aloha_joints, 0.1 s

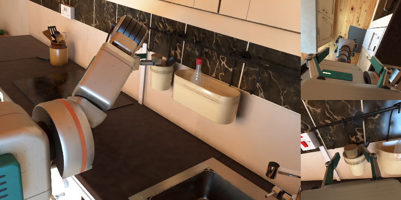R joints -22 135 -21 93 -161 82 105, 466 -906 348, 12 -99 -9, -99 -12 0, 85. L joints 139 2 -85 79 -89 130 -142, 339 -49 450, 0 0 -100, 0 -100 0, 144. Torso joints 335. Camera -613 28 784, 68 -60 -41, -63 -77 9
[2.421, 0.034, -1.482, 1.371, -1.559, 2.266, -2.479, 1.00, -0.381, 2.360, -0.360, 1.623, -2.806, 1.432, 1.837, 0.59, 0.335]

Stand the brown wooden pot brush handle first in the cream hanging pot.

[2.421, 0.035, -1.482, 1.372, -1.559, 2.264, -2.477, 1.00, -0.331, 2.463, -0.355, 1.804, -2.775, 1.548, 1.848, 0.77, 0.335]
